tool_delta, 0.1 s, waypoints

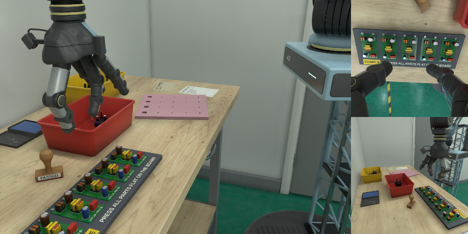R -186 239 588, 0 100 0, 33 0 94, 59, tips 0 -42 175, 30 123 159, 0 40 178, -30 125 157. Camera 431, 0 39 92, 100 0 0

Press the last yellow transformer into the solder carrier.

done
